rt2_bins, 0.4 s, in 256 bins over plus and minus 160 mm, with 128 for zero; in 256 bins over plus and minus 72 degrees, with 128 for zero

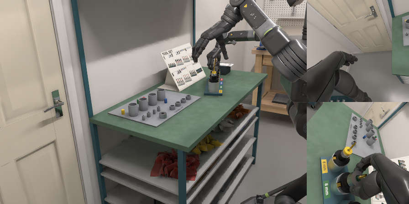R 412 -556 156, 0 0 -100, 66 75 0, 35, tips 14 20 124, 23 70 125, 7 71 125, -10 43 56, -22 42 51. L 406 291 423, 0 0 -100, -97 -25 0, 96, tips 15 12 123, 21 -106 124, 4 -106 125, -13 -107 122, -28 -104 102. Base. Camera 362 1362 668, 23 -90 -37, -97 -23 -5

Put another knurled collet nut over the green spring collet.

0 128 128 128 128 128 153 162 127 116 130 128 135 129 128 134 129 128 128 128 128 128 128 128 128 128 128 128 128 0 128 128 128 128 128 128 128 128 128 128 128 128 128 128 128 128 128 128
